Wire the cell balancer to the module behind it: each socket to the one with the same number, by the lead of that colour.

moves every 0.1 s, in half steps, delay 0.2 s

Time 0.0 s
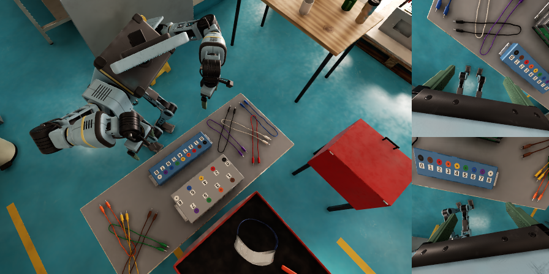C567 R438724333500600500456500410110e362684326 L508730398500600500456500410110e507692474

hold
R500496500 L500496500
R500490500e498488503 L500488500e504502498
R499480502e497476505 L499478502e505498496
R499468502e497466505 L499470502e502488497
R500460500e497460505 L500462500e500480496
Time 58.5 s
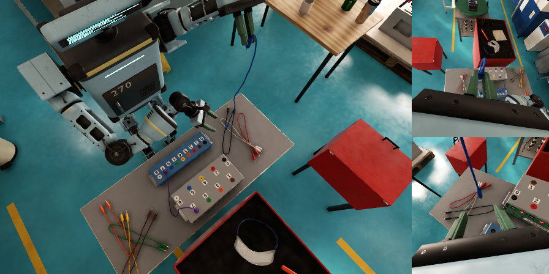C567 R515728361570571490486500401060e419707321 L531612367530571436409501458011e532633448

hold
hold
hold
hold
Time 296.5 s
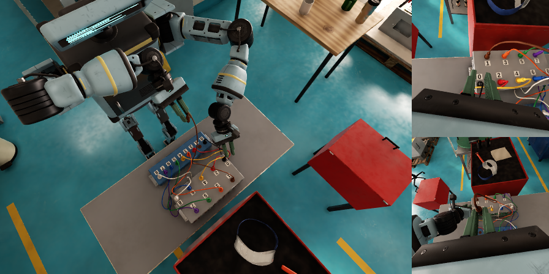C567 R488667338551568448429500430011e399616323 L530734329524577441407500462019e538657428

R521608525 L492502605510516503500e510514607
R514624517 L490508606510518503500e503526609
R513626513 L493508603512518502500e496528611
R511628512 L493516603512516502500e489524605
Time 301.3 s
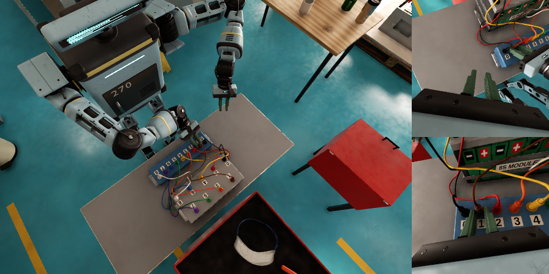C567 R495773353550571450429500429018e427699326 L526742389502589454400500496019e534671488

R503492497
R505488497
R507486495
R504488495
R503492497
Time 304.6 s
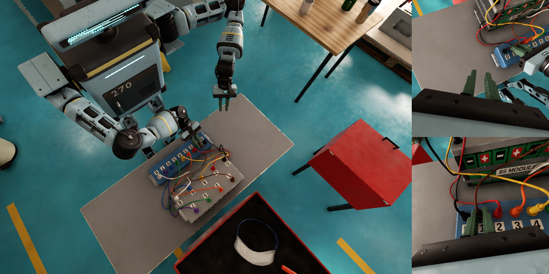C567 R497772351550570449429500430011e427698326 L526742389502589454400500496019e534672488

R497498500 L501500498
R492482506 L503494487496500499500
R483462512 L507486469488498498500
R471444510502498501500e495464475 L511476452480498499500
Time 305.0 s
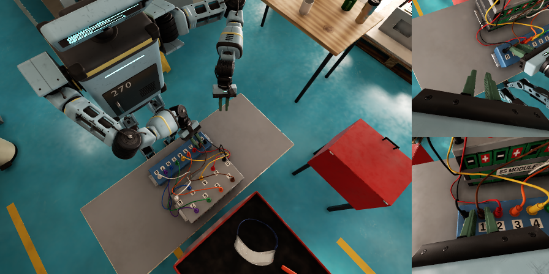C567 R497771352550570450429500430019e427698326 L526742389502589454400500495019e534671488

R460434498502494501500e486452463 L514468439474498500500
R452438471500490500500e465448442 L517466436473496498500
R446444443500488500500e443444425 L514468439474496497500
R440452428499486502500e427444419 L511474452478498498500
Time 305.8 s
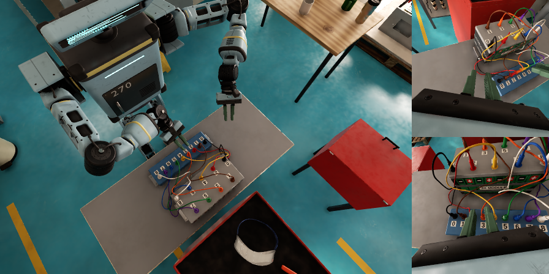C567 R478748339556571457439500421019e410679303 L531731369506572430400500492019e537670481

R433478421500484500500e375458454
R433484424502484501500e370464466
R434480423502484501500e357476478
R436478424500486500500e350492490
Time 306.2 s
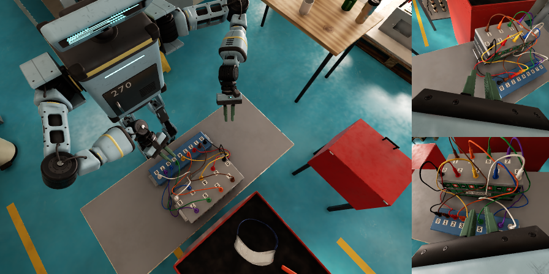C567 R464743323561571464449500414019e385669291 L531731368506571430400500492019e537670481

R434478423500486500500e348504505
R433476424502484501500e353504518
R436474424500484500500e366506530
R440474428500486500500e384504534
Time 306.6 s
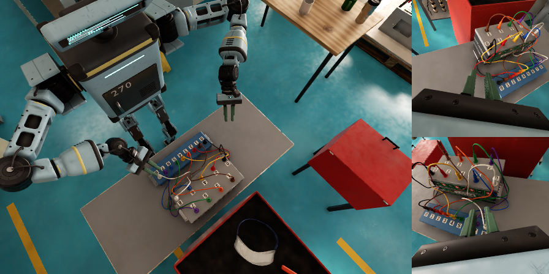C567 R449738306565571472460500408019e352666289 L531731368506571429400500492019e537670481

R445474434499486502500e407504535
R458480450499488502500e436508527
R471484466500492500500e457510521
R486494483e481508510
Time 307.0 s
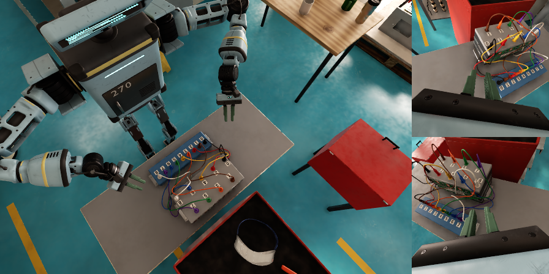C567 R436732290568571479470500404019e327667296 L531731368506571430400500492019e537670481

hold
hold
hold
hold
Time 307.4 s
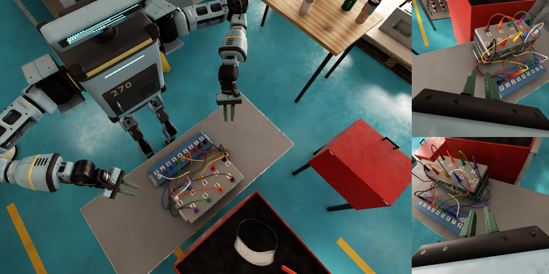C567 R432730285568571482474500403019e321669299 L531730368506571429400500492019e537670481

hold
R500500500
hold
hold
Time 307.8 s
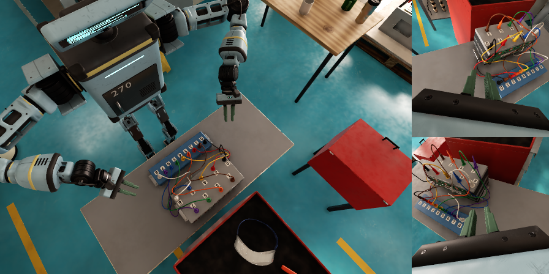C567 R432730285568571482474500403019e321669298 L531731368506571429400500492019e537670481

hold
hold
hold
hold
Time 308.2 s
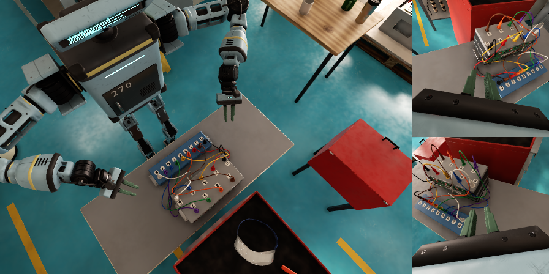C567 R432730285568571482474500403019e321669298 L531731368506571429400500492019e537670481

done
